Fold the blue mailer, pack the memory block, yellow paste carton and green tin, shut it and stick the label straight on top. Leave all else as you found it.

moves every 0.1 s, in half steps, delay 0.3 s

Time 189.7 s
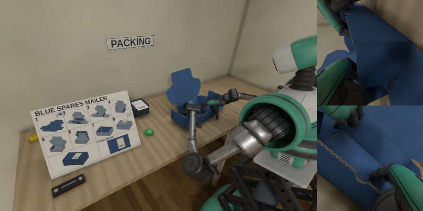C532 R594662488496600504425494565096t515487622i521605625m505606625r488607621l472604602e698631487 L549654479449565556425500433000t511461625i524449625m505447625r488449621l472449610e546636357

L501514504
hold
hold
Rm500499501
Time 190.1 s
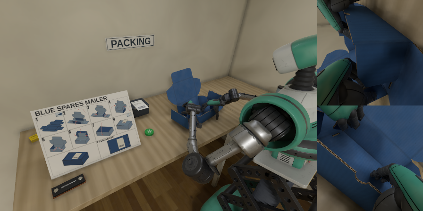C532 R594661488495600504425494565096t515487622i521605625m504606626r488607621l472604602e698631486 L549654479449565556425500433000t513461625i524449625m505447625r487448621l472449610e546636357

Rt501505502 Lt513471487i496514494r501502499l500502499
hold
hold
Rt501506501m499500501
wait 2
Rt501505501 Lt513472487i498515493r500502499
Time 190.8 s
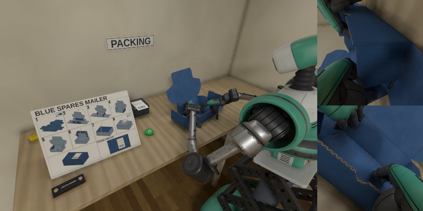C532 R594661488495600504425494565096t515486622i521605625m504605626r488607621l472604602e698631487 L549654479450565556425500433000t514460625i522448626m504447625r488448621l472449609e546636357

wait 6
Rt502505501
hold
hold
Li497515493r500501500l502503499
hold
hold
hold
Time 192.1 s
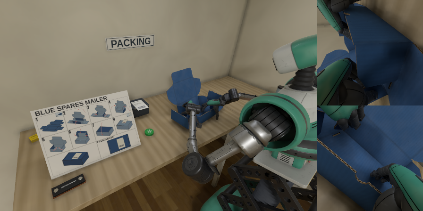C532 R594661488496600504424494565096t515487622i521605625m504607625r488607621l472604602e698631487 L549654479450565556425500434000t516461625i523448626m504447625r488448620l472449609e546636357

Lt509472487i494516492r500502499l499502499
Rt502505502
hold
Li501515494l502502499
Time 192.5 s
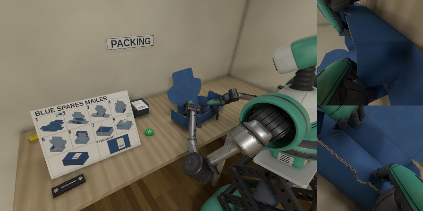C532 R594661488496600504424494565096t515487622i521605625m504607625r488607621l472604602e698631487 L549654479450565556425500433000t517461625i526449625m505447625r488448621l474449609e546636357

Rt502505501
hold
hold
Rt502505501m500500502 Lt507473488i497516493l499501500
